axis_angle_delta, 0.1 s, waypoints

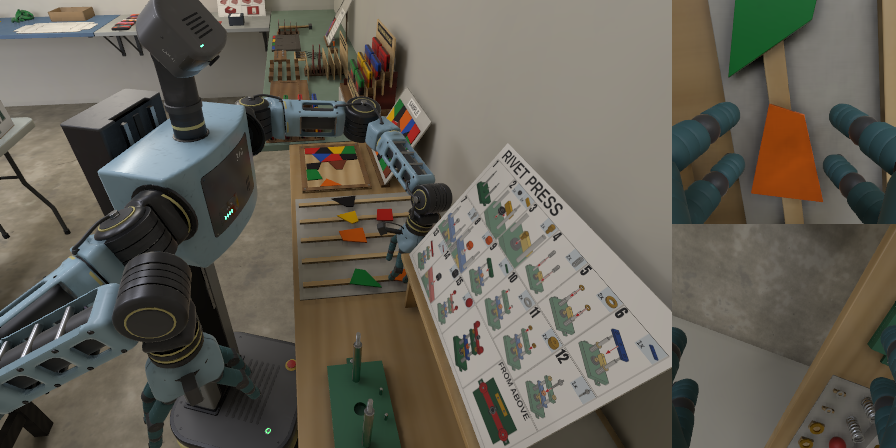R 250 -403 229, -1 0 -100, 73 68 0, 112, tips 19 -66 131, 19 66 131, -19 66 131, -19 -66 131. L 476 101 42, -23 -5 -97, -21 98 0, 52, tips 18 34 131, 19 -34 131, -19 -34 131, -19 34 131. Base. Camera 486 -607 747, -18 75 -63, 97 23 0

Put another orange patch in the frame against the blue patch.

right position: 0.0 0.0 0.0; rotation: -0.27 -0.40 0.87 0.5; ring: 0.0 0.0 0.0
left position: 0.1 0.2 -1.0; gripper: 4.6; thumb: 0.0 -0.3 -0.1; index: 0.0 0.4 0.0; middle: 0.0 0.4 0.0; ring: 0.0 -0.4 0.0
base: 0.0 0.0 0.0
